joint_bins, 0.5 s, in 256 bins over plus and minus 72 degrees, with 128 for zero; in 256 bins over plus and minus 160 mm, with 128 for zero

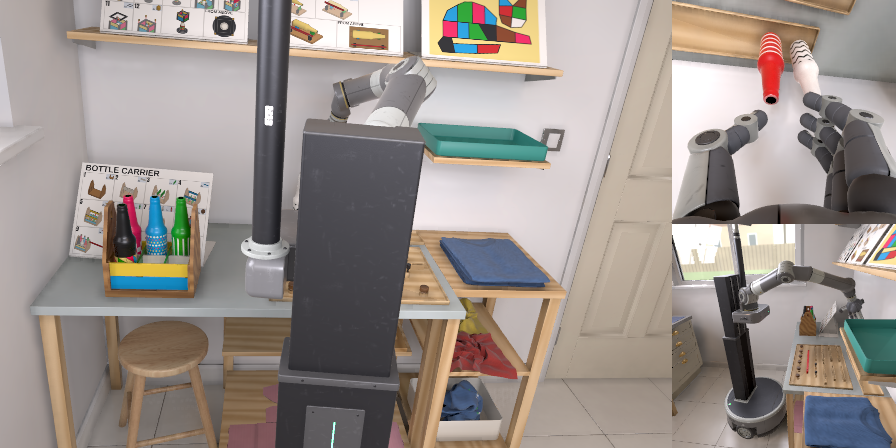R joints 27 62 55 70 -65 53 -89, 851 69 297, 40 18 -90, -24 97 9, 44, tips 0 -35 175, 30 33 178, 0 33 178, -30 33 178. Torso joints 846. Base. Camera -971 51 814, 92 -2 -38, 1 -100 9

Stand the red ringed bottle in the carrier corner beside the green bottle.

127 131 126 124 126 126 133 74 128 128 128 128 128 128 128 128 128 128 128 128 128 128 128 128
